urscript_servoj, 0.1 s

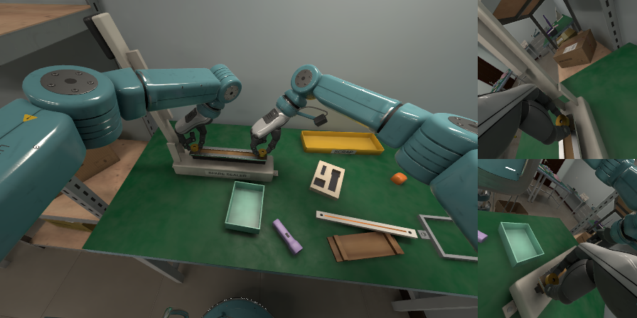R joints 89 17 -82 58 115 -76 -72, 550 -49 109, 0 0 -100, -31 95 0, 10, tips 17 29 124, 16 64 125, 7 44 64. L joints 101 6 -108 56 87 -111 156, 561 167 110, 0 0 -100, 32 -95 0, 10, tips 15 -29 124, 15 -64 125, 7 -44 64. Torso joints 280. Base. Camera 157 4 512, 66 3 -75, 5 -100 0
servoj([1.5510, 0.3013, -1.4334, 1.0159, 2.0009, -1.3298, -1.2592]) # right
rq_move(228) # right
set_thumb([0.017, 0.029, 0.124]) # right
set_index([0.016, 0.064, 0.125]) # right
set_middle([0.007, 0.044, 0.064]) # right
servoj([1.7620, 0.1082, -1.8841, 0.9766, 1.5219, -1.9355, 2.7151]) # left
rq_move(227) # left
set_thumb([0.015, -0.029, 0.124]) # left
set_index([0.015, -0.064, 0.125]) # left
set_middle([0.007, -0.044, 0.064]) # left
set_torso([0.280])
set_base([0.000, 0.000, 0.0000])

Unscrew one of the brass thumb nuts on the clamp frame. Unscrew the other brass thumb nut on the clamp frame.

servoj([1.5718, 0.1165, -1.4178, 0.6853, 2.0143, -1.5961, -1.6479]) # right
rq_move(255) # right
set_thumb([0.017, 0.046, 0.118]) # right
set_index([0.018, 0.046, 0.118]) # right
set_middle([0.007, 0.045, 0.063]) # right
servoj([1.7081, 0.0134, -1.8361, 0.6810, 1.5856, -2.0178, 2.8372]) # left
rq_move(255) # left
set_thumb([0.018, -0.048, 0.118]) # left
set_index([0.018, -0.044, 0.119]) # left
set_middle([0.007, -0.045, 0.063]) # left
